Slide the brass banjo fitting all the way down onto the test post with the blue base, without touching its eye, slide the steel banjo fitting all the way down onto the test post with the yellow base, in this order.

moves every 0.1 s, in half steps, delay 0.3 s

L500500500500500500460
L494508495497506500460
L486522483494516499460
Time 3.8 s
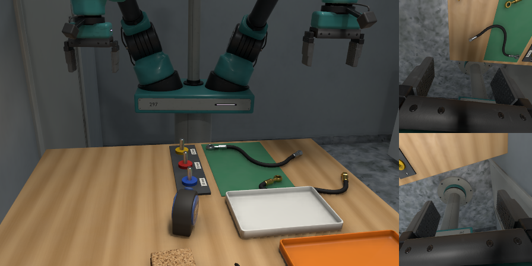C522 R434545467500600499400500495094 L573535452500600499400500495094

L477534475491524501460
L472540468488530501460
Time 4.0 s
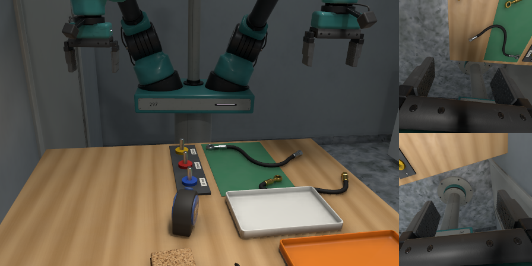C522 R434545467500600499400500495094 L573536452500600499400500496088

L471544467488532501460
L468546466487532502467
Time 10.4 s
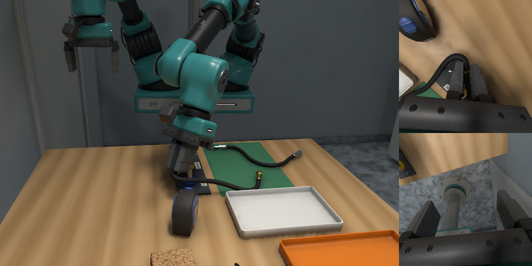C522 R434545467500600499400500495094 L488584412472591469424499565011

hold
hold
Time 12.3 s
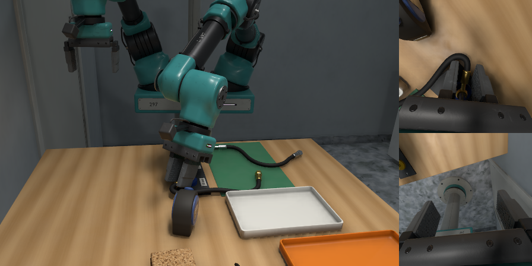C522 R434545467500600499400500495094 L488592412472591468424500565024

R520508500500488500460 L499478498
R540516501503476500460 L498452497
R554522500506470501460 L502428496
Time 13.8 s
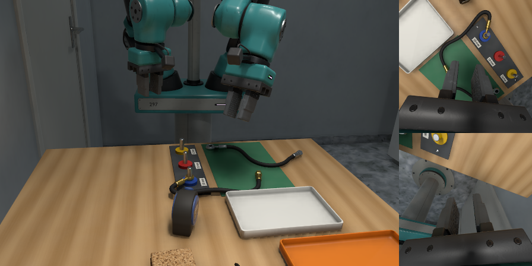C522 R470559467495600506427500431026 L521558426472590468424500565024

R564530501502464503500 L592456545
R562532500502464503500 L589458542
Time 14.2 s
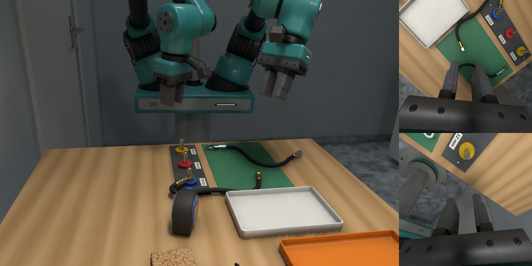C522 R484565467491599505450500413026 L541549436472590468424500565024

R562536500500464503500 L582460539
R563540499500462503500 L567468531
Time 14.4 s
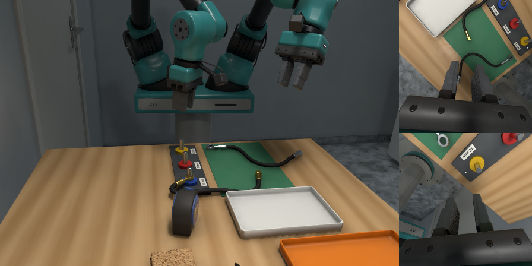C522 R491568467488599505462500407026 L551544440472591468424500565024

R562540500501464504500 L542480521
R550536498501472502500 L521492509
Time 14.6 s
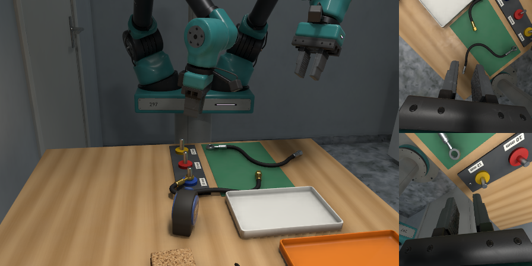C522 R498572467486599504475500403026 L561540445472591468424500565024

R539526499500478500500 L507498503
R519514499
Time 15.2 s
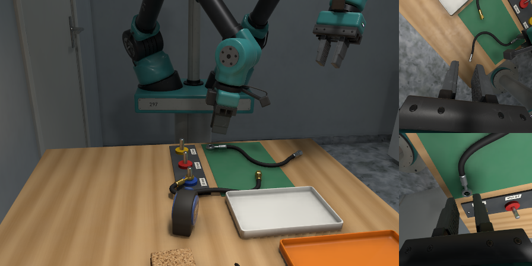C522 R513582467483599499506500400026 L571535450472591468424500565024

R520538503502500499500
R517546503 L500500500
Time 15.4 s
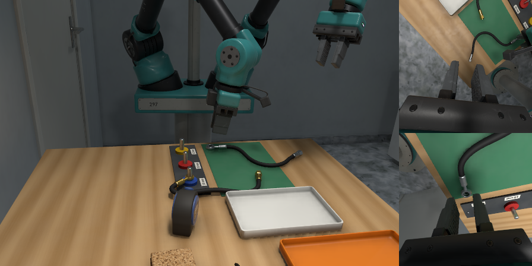C522 R513582466482598498507500400026 L571535450473591468424500565024

R508542501
R503536500
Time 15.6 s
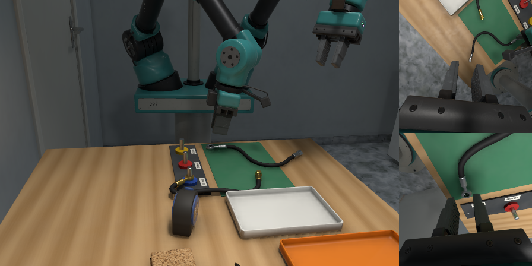C522 R514584467483598498507500400026 L571535450473591468424500565024

R500524500500498500500
R500512500
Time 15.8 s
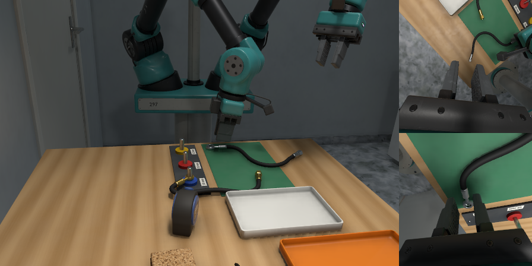C522 R516589467483599499507500400026 L571535450473591468424500565024

hold
hold
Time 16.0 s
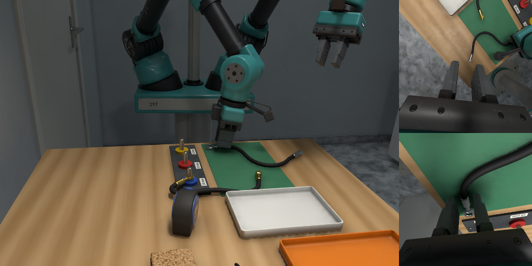C522 R516593467483599499507500400026 L571535450473591468424500565024

hold
R500500500500500500474
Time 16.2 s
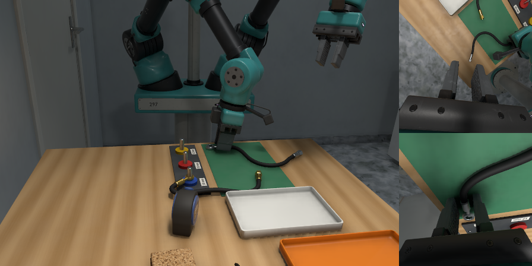C522 R516595467483599499508500400026 L571535450473591468424500565024

hold
hold
hold
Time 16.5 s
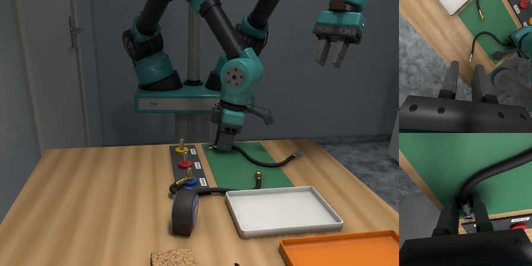C522 R516595467483599499508500400026 L571535450473591468424500565024

hold
hold
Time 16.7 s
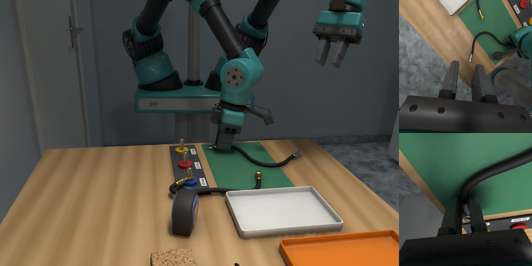C522 R516595467483599499508500400012 L571535450473591468424500565024

R500488500
R500466500
R493446497
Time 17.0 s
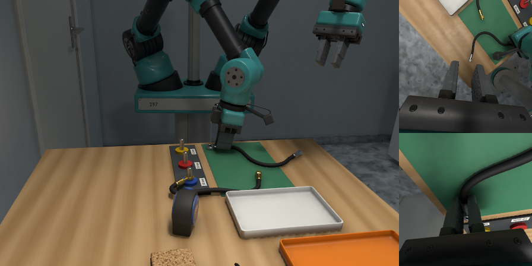C522 R516595467483599499508500400011 L571535450473591468424500565024

R480434492499496498500
R458444486500490497500
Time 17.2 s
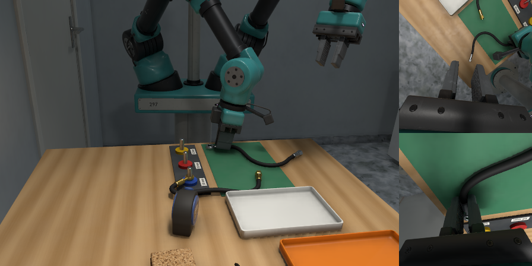C522 R516594467483599499508500400011 L571535450473591468424500565024

R432470477501484494500
R424494473501482494500
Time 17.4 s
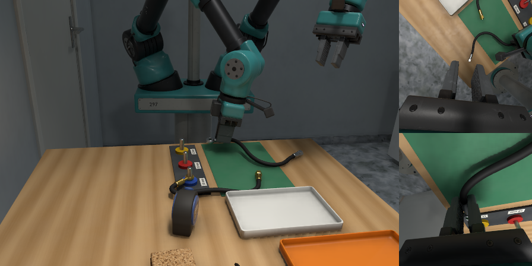C522 R516588467483599499508500400011 L571535450473591468424500565024

R435502478501486494500
R458502486500492497500
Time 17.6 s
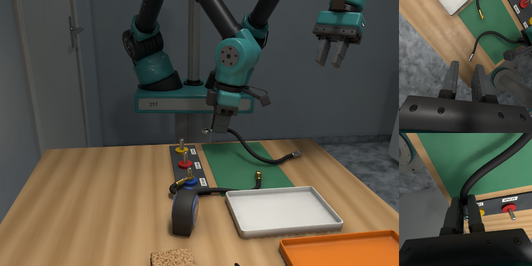C522 R512581465484599498511500401011 L571535450473591468424500565024

R481504494
R496504498
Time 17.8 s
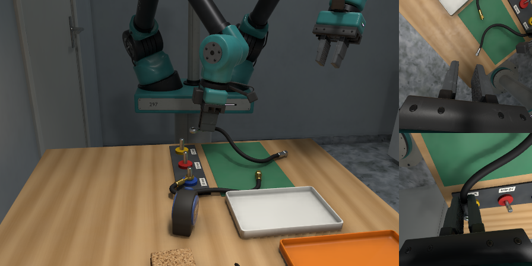C522 R503580462487599498518500402011 L571535450473591468424500565024

hold
hold
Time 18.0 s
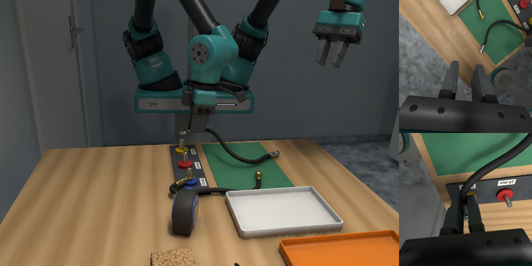C522 R498581461488599498521500402011 L571535450473591468424500565024

R500506500
R500512497497500500500
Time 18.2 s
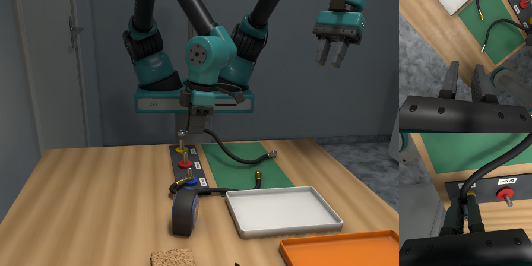C522 R497581461488599497522500402011 L571535450473591468424500565024

R500512497
R500510500
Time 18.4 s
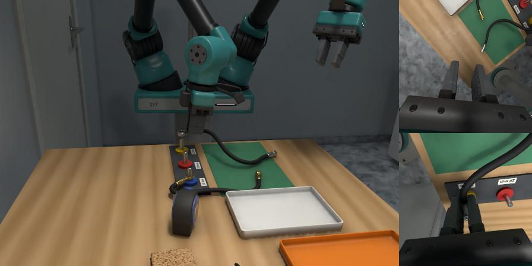C522 R497581461488599497522500402011 L571535450473591468424500565024

R500508500
R500508500
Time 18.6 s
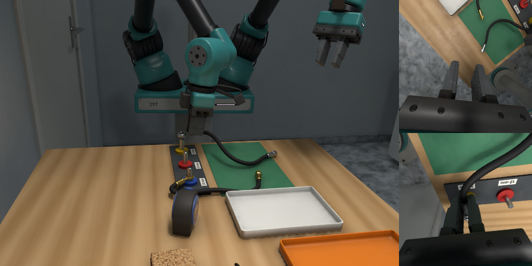C522 R497583460488599497522499402011 L571535450473591468424500565024

R500510500
R500512500
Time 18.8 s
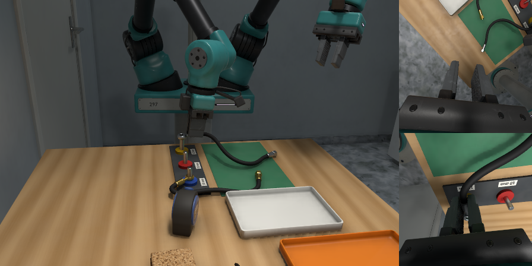C522 R497584460488599496522499402011 L571535450473591468424500565024

hold
hold
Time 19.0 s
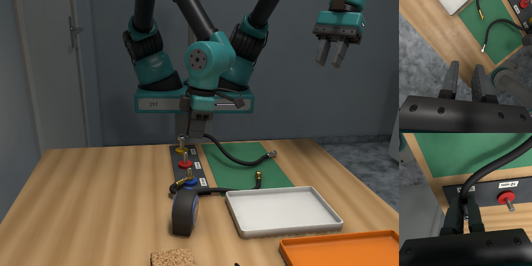C522 R497585460488599496522499402011 L571535450473591468424500565024

R500500500500500500500
hold
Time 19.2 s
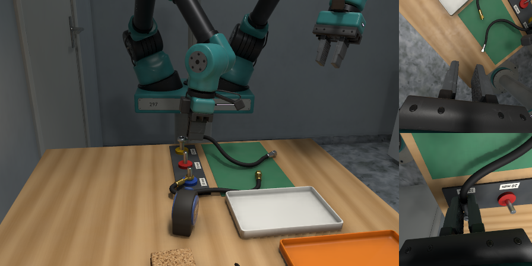C522 R497586460488599496522499402011 L571535450473591468424500565024

R500502500
R500510500
R500520500502500499500
R500522500
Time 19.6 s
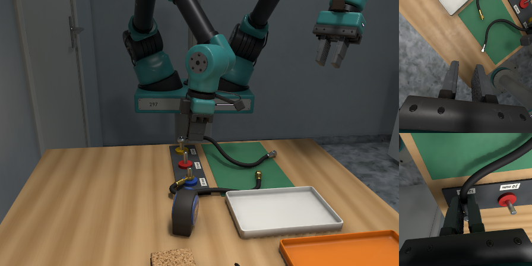C522 R497586460488599496522499402011 L571535450473591468424500565024

R500520500
R500518500
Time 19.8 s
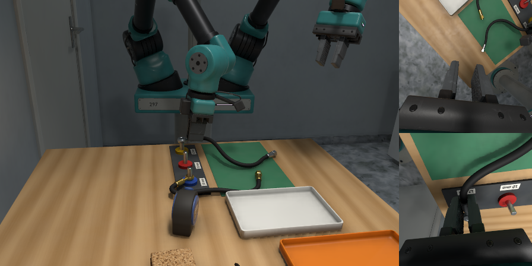C522 R497587460487599496522499402011 L571535450473591468424500565024

R500514500
R500508500
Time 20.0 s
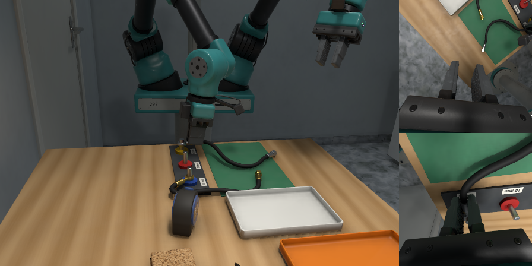C522 R497589460488599497522499402011 L571535450473591468424500565024

hold
hold
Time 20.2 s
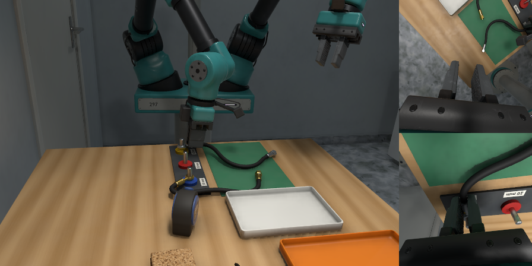C522 R497591460488599497522499402011 L571535450473591468424500565024

R500502500499500498515
hold
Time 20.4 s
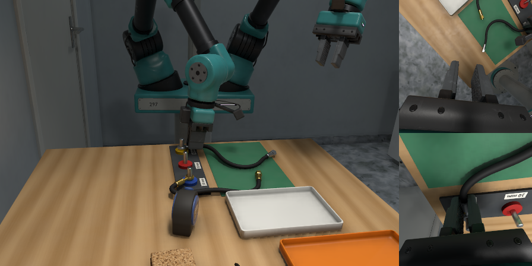C522 R497592460488599497522499402011 L571535450473591468424500565024

hold
R500498500
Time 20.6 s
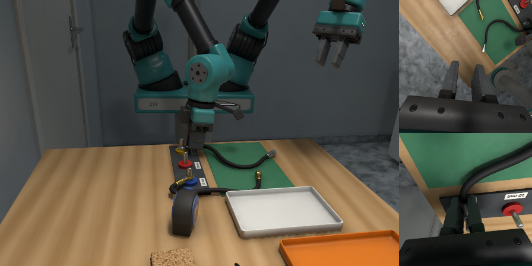C522 R497592460488599497522499402011 L571535450473591468424500565024

R500496500
R501480502
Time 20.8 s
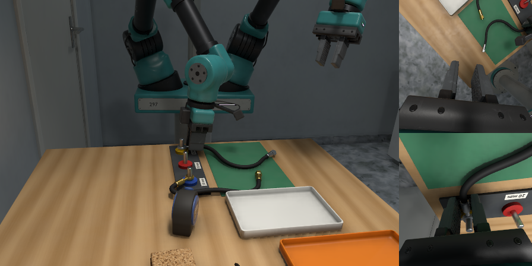C522 R497592460488599496522499402025 L571535450473591468424500565024

R503460500
R506438501
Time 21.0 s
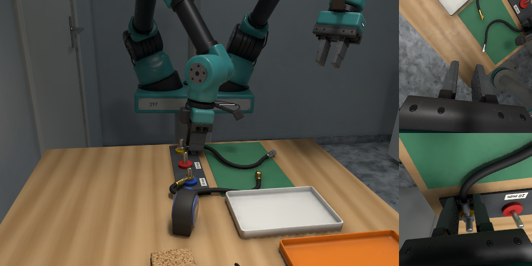C522 R497592460488599496522499402026 L571535450473591468424500565024

R508424501501500502540
R508416501501500502540
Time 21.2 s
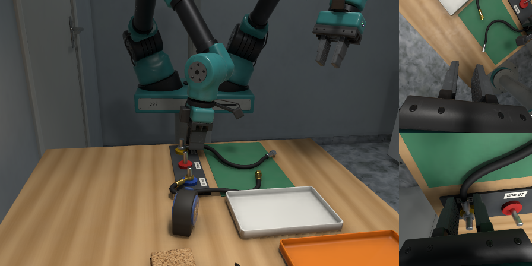C522 R497590460488599496522499402026 L571535450473591468424500565024

R508420501502500499540
R507436500
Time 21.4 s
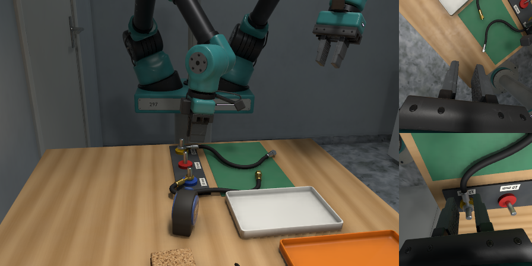C522 R498584460489599496522499402026 L571535450473591468424500565024

R504458499
R503480500
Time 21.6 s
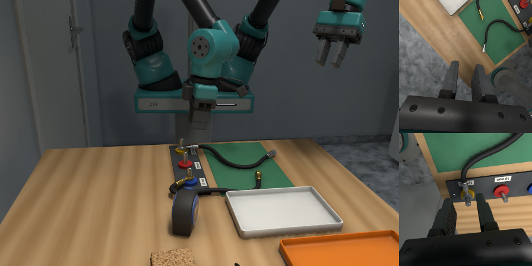C522 R499575461488599496522499402039 L571535450473591468424500565024

R500494500
hold
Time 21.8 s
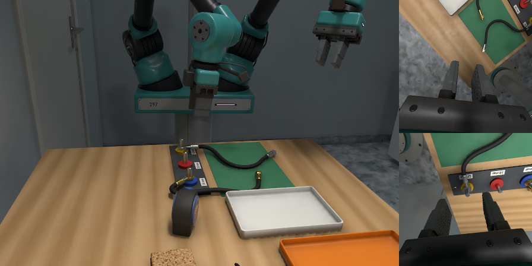C522 R500567461489599497521499402057 L571535450473591468424500565024

hold
hold
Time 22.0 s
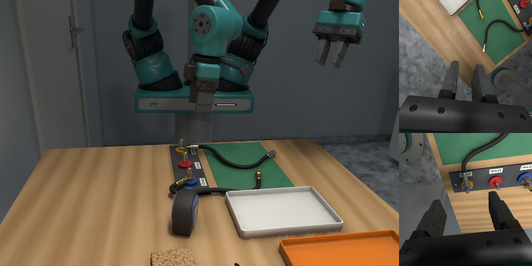C522 R500565461489599497522499402070 L571535450473591468424500565024

hold
hold
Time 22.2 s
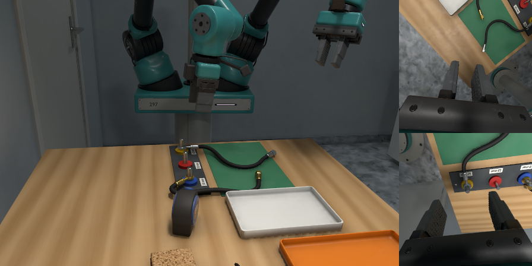C522 R500565461489599497522499402070 L571535450473591468424500565024

hold
hold
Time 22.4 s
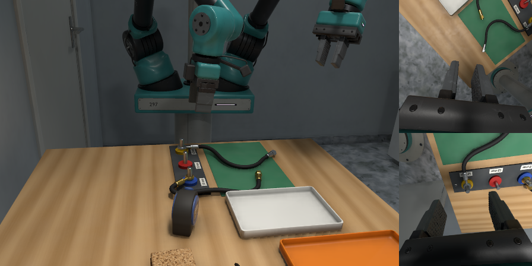C522 R500565461489599497522500402070 L571535450473591468424500565024

hold
hold
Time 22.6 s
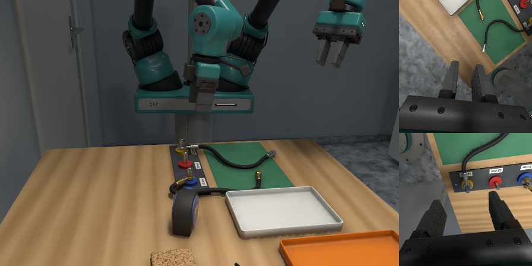C522 R500565461489599497522500402070 L571535450473591468424500565024

hold
